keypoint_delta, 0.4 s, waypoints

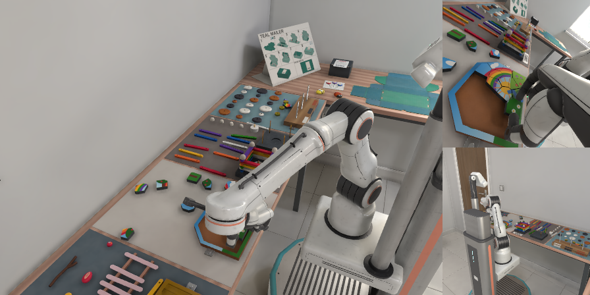R 49 761 652, -3 99 11, 53 -8 84, 21, tips 23 37 155, 24 93 157, 9 64 89, -14 61 80, -31 59 73. Camera 787, -1 57 82, 100 1 0

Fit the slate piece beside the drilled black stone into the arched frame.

R503508503508500513492502488t500506498i500495498m500500500r500500500l501500500
